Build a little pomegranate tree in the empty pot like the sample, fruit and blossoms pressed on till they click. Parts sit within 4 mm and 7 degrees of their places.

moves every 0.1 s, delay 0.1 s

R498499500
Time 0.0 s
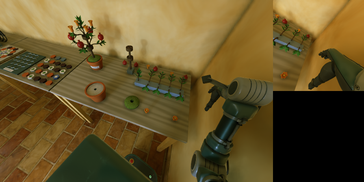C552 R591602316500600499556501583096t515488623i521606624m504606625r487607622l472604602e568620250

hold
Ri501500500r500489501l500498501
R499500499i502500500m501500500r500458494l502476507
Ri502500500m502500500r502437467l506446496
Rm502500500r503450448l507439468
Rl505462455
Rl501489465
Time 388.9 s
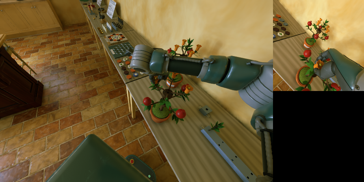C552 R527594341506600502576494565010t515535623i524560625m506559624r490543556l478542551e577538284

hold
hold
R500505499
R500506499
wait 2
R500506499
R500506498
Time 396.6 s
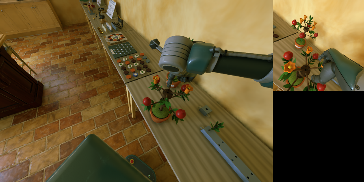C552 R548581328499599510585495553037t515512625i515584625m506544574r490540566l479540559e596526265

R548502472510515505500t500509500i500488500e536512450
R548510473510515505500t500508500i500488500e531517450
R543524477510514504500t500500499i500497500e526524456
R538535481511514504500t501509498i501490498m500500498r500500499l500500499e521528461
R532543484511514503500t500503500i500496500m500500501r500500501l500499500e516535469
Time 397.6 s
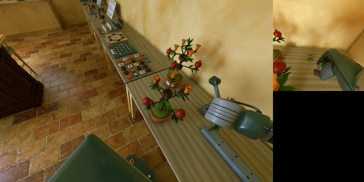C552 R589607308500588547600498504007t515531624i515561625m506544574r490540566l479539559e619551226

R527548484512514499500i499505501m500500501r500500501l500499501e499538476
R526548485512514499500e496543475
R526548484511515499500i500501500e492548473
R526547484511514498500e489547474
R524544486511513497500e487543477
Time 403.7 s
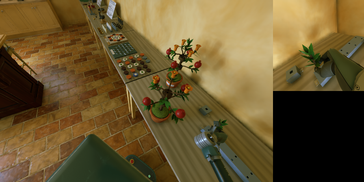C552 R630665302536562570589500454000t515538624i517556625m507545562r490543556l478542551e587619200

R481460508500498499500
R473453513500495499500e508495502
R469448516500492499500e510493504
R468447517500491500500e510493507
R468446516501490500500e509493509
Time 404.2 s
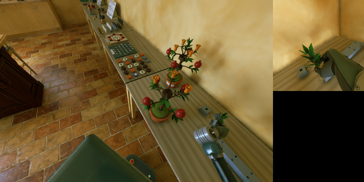C552 R621646306532562572591499459000t515538624i517556625m507545562r490543556l478542551e590617201

R467445516501490499500e509494514
R467445516501490499500e508495518
R467446516500490499500e507495523
R467446516500490499500e506495528
R466446517500490499500e505494533
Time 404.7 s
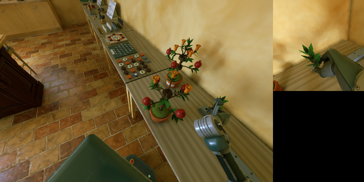C552 R606622314521561576596499474000t515538624i517556625m507545562r490543556l478542551e593614209

R466447517501490499500e504493537
R465448517501490500500e502491541
R464449518501490500500e500489546
R462449519501490499500e497486550
R459454520500490499500e493485552
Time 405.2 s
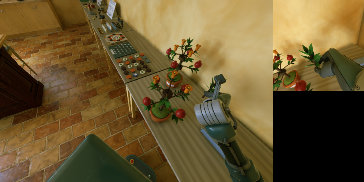C552 R589595322508560579600499491000t515538624i517556625m507545562r490543556l478542551e595610229

R454460521500490499500e488484552
R448473520501490500500e483488546
R443487516501490500500e479495536
R444508507501491500500e478507519
R448524499501492499500e480515503
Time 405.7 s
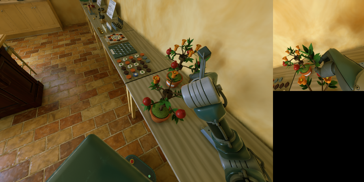C552 R564576333494560580600498509000t515538624i517556625m507545562r490543556l478542551e588604253

R459536494500495500500e484520491
R471536495500497500500
R483531497
R492524499
R497513499
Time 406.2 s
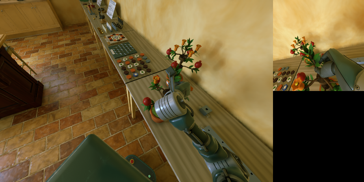C552 R546591332488559580598497517000t515538624i517556625m507545562r490543556l478542551e580612251

hold
hold
hold
R500502500499500501500
R502504499498500502500
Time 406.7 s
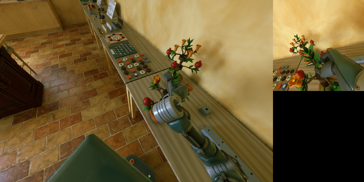C552 R545595332488559579598497518000t515538624i517556625m507545562r490543556l478542551e580614249

R502504499
R500503499
R498503500t503510496r500501500
R497504500
R498504500
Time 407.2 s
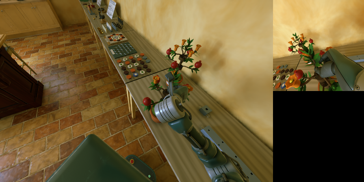C552 R546597332487561578598499518000t516538624i517556625m507545562r490543556l478542551e580615247

R498505499e504500496
R499504499
hold
Rt499510497
hold
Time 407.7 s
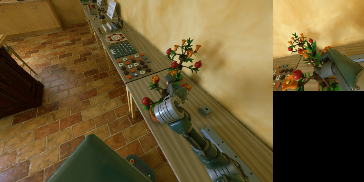C552 R546598332487560579598499518000t518538624i517556625m507545562r490543556l478542551e581615246

hold
R498498500
R498495500
R498492500
R498491500
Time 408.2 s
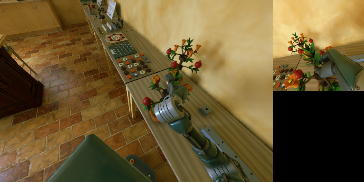C552 R546597332487561578598499518000t517538624i517556625m507545562r490543556l478542551e581615247

R498493499
R498497499
hold
hold
hold
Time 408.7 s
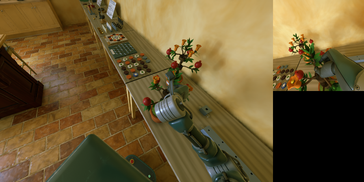C552 R546595332487561578598499518000t516538624i517556625m507545562r490543556l478542551e580614248

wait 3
R498503500499497497500
R498505500499494494500
R498505499499495495500
R498503499
R498503500
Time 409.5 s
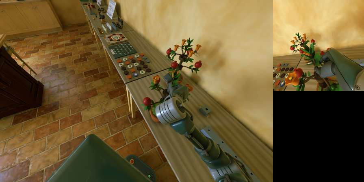C552 R546597332486562577597494523000t516538624i517556625m507545562r490543556l478542551e582613246

R498503500
R498505500
R498505499
R499504499
hold
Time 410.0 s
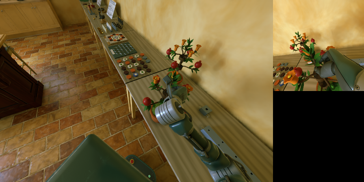C552 R546599332486562577597494523000t516538624i517556625m507545562r490543556l478542551e582614245

R498500500
hold
hold
R498501500t499510497
R499504500
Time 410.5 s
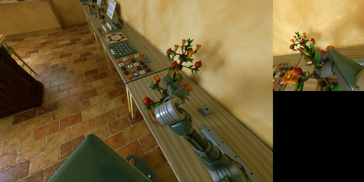C552 R546599332486562577597494523000t516538624i517556625m507545562r490543556l478542551e582614245

R499506499e504499497
R499506499
R498504500
R498504500500500499500
hold
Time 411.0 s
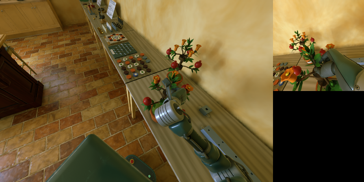C552 R546602332486562577597494523000t515538624i517556625m507545562r490543556l478542551e583614244

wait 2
Rt500505498i500495498
Rt499500500i500499500
Rt500499500i500501500
Rt500498500i500501500
Rt500498500i500502500
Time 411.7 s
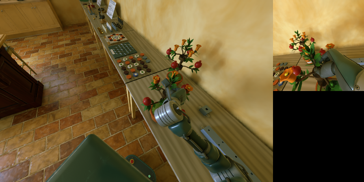C552 R546602332486562577597493523000t515537624i516557625m507545562r490543556l478542551e583615243

Rt500497500i500503500
Rt500495500i499505500m500499504r500498503l500499503
Rr500497504
Ri499503500m500499508r500498507l501498506
Rm500500504
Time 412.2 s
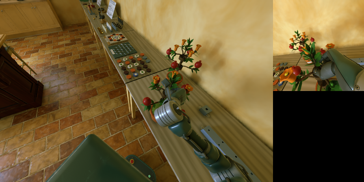C552 R546602332486562577597493523007t515531624i515562625m507544566r490541559l478541554e583615243

R499496495r500499503l500500503
R501489487m500500502r500500502l500500502
R502484480r500500502l500500502
R502482478r500500502
R501486483m499500502
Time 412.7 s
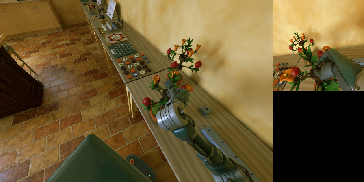C552 R547599327486562577597493523008t515531624i515563625m507543571r490540564l478540558e584614242

R500493492m499500502r500500501
Rm500500502
Rm500500502
hold
hold
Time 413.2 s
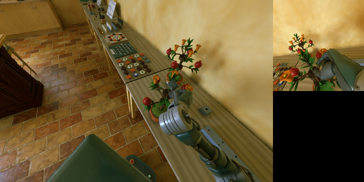C552 R547595323486562577597493523008t515531624i515563625m506543574r490540566l478540559e585614242

Rt500499501i500502501
Rt500491502i500511502m499501510
Rt499476502i502524502m499510530
Rt500465499i505534499m498538546
Rt500467497i508530497m500553539
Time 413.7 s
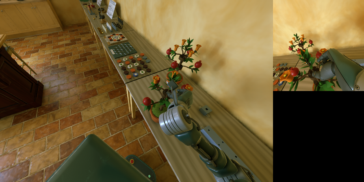C552 R547595323486562577597493523024t515521626i516576628m505544587r490540566l478540559e585614242

Rm501549519
Rm502529503
Rm501514499
Rm501509499
Rm501507499
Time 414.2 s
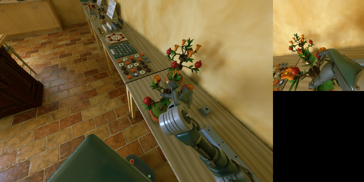C552 R547595323486562577597493523096t515489623i524605624m506602626r490540566l478540559e585614242

Rm501506499
hold
Rm500504499
hold
hold
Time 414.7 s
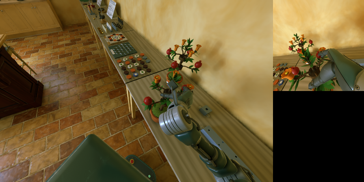C552 R547595323486562577597493523096t515488623i524605624m507607625r490540566l478540559e585614242

hold
hold
hold
hold
hold
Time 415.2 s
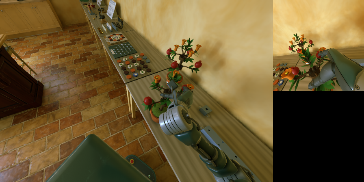C552 R547595323486562577597493523096t515488623i524605624m506607625r490540566l478540559e585614242

hold
Rm500503499
hold
hold
hold
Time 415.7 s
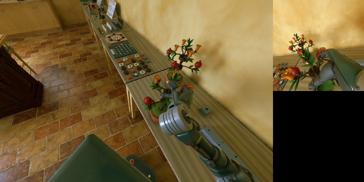C552 R547595323486562577597493523096t515488623i524605624m506606625r490540566l478540559e585614242

hold
hold
hold
Rt500501500i500497501m500501499
Rt500506501i500491501m500493500
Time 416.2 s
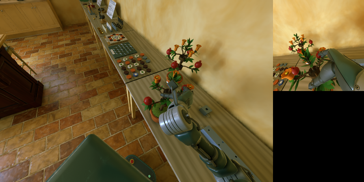C552 R547595323486562577597493523096t515488623i524605624m506606625r490540566l478540559e585614242

Rt500512501i500487501m500488500
Rt500515501i500489500m500487501
Rt500513500i500490499m500488500
Rt500510500i500491500m500488500
R498499499t500505500i500497500m500497500
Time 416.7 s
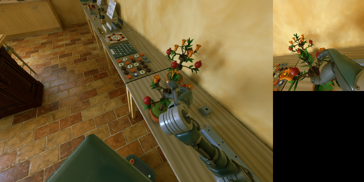C552 R547595323486562577597493523068t515505624i523588625m506590625r490540566l478540559e585614242

Ri500499500m500499500
Rm500499500
Rt500505500i500497500m500496500r500500499
Rt500509500i500495500m500494499r500500497l501500498
Rt500499500i500499500m500499500r500500501l501499500
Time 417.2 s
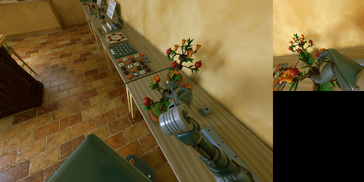C552 R547595323486562577597493523060t515510624i523585625m506585625r490540566l478540559e585614242

Rt500497500r500500501
R497497499499500500500t500496500m500501500
R496493498498500499500l500500501
R495490498497500498500
R496489498497499498500e501492513
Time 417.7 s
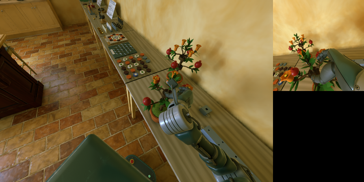C552 R547594323486564576597493523058t515510624i523583625m506583625r490540566l479539559e585613243

R498487499496498498500e501491513
R499484500495497498500e482507510
R502480501494495498500e455525509
R505477502493492497500e433533511
R512476502493489496500e440522514
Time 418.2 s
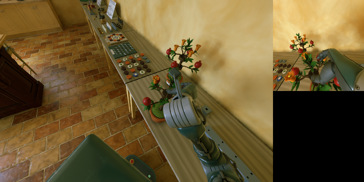C552 R547586322484571569595493530058t515510624i523583625m506583625r490540566l479539560e576615250

R518477503492486495500e446509519
R525482502493484494500e480498514
R529489500495482494500e519492502
R534497496498481493500e550493480
R537505491501481494500e556498460
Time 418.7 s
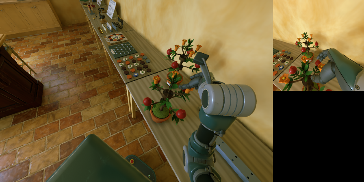C552 R559578323473580554583490555058t515510625i523583625m506583625r490540566l479539560e561619255

R537515486503481496500e549505440
R537524482505482497500e531512430
R536529479506483497500e512517428
R535533478507485498500
R534535475507487498500
